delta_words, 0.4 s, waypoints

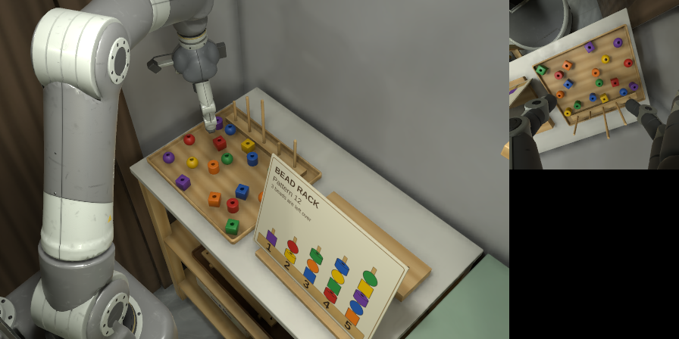R -158 852 915, -1 100 2, -28 -2 96, 108, tips 0 -71 176, 30 121 160, 0 60 178, -30 122 160. Base. Camera 1116, -4 77 64, 100 5 0

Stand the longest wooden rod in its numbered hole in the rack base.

R right 42 down 15 away 28 tipaway 1 cw 20 close 30t500513500i500504497m500481500r500504497 B500500500
